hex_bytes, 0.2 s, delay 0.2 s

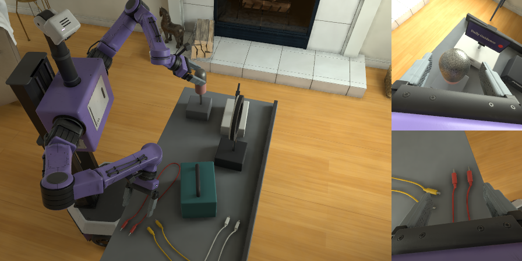R -242 1074 560, -28 74 -61, -90 0 43, 94. L -7 899 1106, 74 65 18, 19 6 -98, 88. Base. Camera 1140, -2 75 66, 100 2 0

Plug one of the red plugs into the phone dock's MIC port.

8008008008008008000007CD8056ED8557F87B3107800800800
